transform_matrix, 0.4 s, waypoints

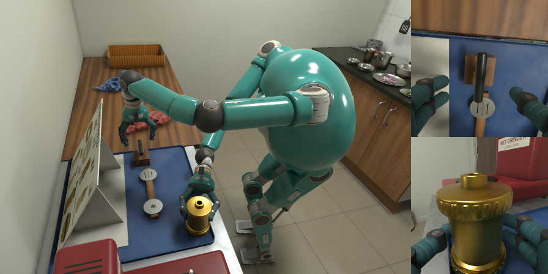R 416 426 57, 13 98 -16, 99 -13 1, 57, tips 0 -40 145, 12 33 146, -12 33 146. L 631 129 121, -3 -1 -100, -97 -25 3, 77, tips 0 47 145, 12 -46 146, -12 -47 147. Camera 463 943 737, -8 -80 -59, -100 5 7
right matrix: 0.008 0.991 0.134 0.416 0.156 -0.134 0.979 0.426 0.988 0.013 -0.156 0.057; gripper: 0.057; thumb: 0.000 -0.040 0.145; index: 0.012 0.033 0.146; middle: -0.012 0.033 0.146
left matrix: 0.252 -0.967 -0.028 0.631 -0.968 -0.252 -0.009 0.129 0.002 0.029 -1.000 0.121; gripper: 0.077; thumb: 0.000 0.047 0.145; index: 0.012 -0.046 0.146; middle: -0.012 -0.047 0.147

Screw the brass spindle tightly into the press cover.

right matrix: 0.007 0.991 0.131 0.416 0.156 -0.131 0.979 0.426 0.988 0.014 -0.155 0.057; gripper: 0.041; thumb: 0.000 -0.011 0.139; index: 0.012 0.013 0.141; middle: -0.012 0.013 0.141
left matrix: 0.241 -0.970 -0.022 0.631 -0.971 -0.240 -0.014 0.128 0.008 0.025 -1.000 0.108; gripper: 0.040; thumb: 0.000 0.027 0.145; index: 0.012 -0.026 0.146; middle: -0.012 -0.027 0.147
